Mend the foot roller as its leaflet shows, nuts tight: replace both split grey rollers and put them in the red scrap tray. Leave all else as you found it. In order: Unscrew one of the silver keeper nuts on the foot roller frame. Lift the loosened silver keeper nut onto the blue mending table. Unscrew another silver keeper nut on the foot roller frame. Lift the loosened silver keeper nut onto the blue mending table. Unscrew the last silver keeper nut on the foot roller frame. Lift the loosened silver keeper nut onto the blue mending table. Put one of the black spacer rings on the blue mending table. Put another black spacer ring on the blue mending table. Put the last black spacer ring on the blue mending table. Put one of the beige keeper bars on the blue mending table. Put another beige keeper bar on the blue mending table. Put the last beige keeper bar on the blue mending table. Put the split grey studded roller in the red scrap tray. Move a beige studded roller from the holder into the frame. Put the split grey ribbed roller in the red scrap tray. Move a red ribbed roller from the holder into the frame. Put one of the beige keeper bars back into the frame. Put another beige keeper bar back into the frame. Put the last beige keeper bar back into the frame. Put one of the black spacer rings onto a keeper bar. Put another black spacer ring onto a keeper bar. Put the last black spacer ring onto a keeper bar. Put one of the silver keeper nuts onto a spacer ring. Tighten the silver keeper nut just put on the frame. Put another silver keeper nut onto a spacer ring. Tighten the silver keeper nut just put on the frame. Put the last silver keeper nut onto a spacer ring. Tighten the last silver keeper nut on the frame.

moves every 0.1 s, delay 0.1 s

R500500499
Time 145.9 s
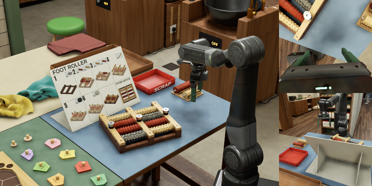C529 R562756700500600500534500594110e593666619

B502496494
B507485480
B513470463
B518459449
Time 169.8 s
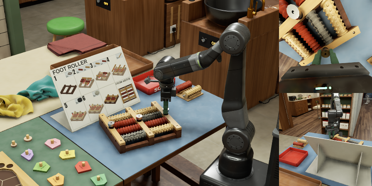C529 R527776697500600500486500599027e589666651

R501499500500443500500
R501499500500443500500
R501499500500443500500
R501499500500444500500
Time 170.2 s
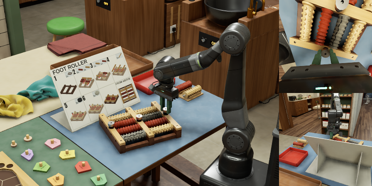C529 R527776697500600500421500562027e589666651

R501499500500444500500
R500498500500443500500
R500497500500447500500
R500496500500467501500
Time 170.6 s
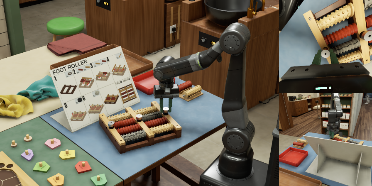C529 R527775697500600500404500471027e589666651

R501498500
R501500500500499500500
hold
R500498500
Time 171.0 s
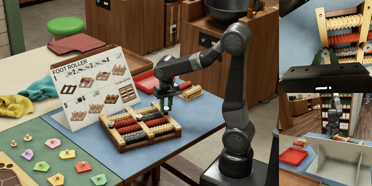C529 R527775697500600500407500462027e590666651

R500490500
R500482501500502500500
R498476507500514500500
R494474515500528500500
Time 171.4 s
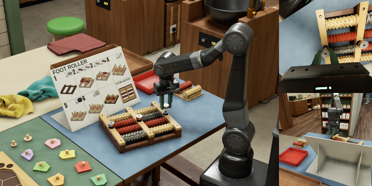C529 R527768698500600500404500471027e592666650

R491479524500542500500
R488486531500552500500
R487494534500556500500
R487499534500557500500
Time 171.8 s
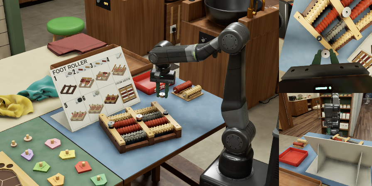C529 R522761711500600500410500544027e586667655

R487504534500557500500
R488509533500557500500
R489514531501557500500
R489518528501557500500
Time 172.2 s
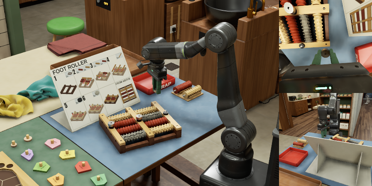C529 R517764724500600500466500594027e578669662

R491524524500558500500
R493528520500556500500
R495532514500546500500
R498534507500535500500
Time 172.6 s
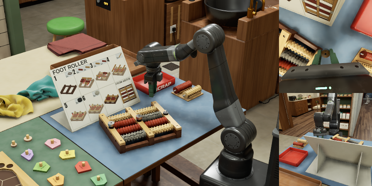C529 R513778735500600500554500584027e566676673

R500536502501519501500
R501534500501506501500
R500523499
R501511499500500500513
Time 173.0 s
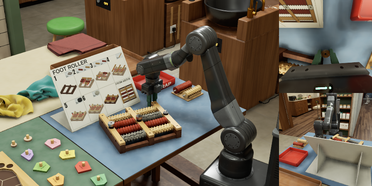C529 R512792736500600500568500573027e560679678

R501503499
hold
hold
hold
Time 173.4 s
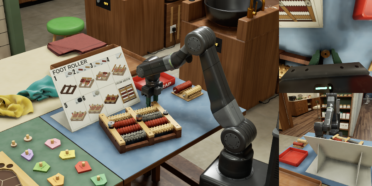C529 R512793736500600500568500573040e560679678

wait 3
R501486500
R501471499
R500457499
R499451497500502500503
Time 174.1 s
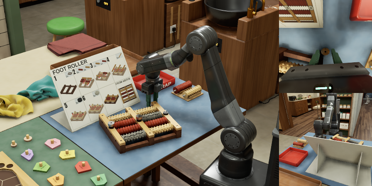C529 R513785736500600500568500573040e564676674

R495461483500511500500
R491476466500523500500
R487487453499536500500
R484492447499546500500
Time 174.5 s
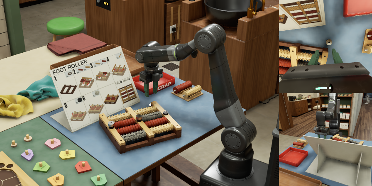C529 R510771728500600501580500560043e569673668

R484496444500549500500
R484498444500550500500
R484500444499550500500
R484502446499548500500
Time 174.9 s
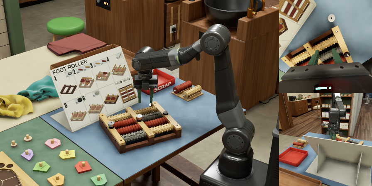C529 R503768704500600501600500491043e572670657

R487504454499540501500
R490505466499530501500
R495503482499517501500
R499501494
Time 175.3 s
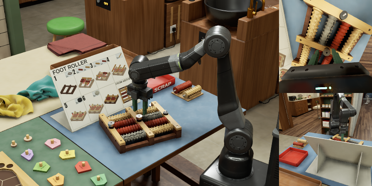C529 R497770683500600500575500434043e573669651

R501500499500501500500
hold
hold
hold
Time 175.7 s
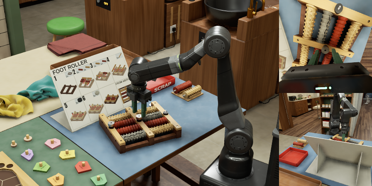C529 R497770683500600500573500432043e573669651

hold
hold
R501499501
hold
R501499500
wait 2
R501508500500499500500
R501515499
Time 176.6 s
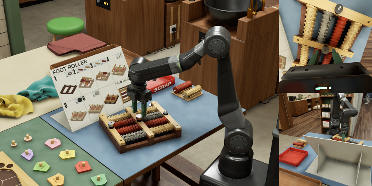C529 R497771683500600500573500432043e572670651

R501514500
R501508500500500500474
R501504500
hold
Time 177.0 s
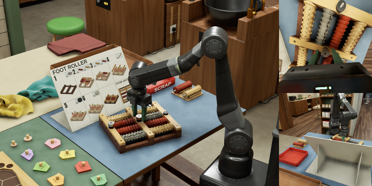C529 R497776683500600500574500432043e570670651

hold
hold
hold
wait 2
R501499500500477500500
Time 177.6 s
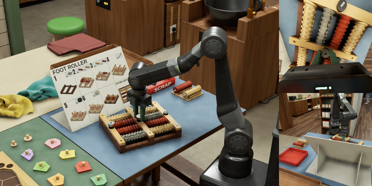C529 R497776683500600500574500432027e570670651

R501499500500454500500
R501499500500446500500
R501499499500445500500
R501499499500445500500
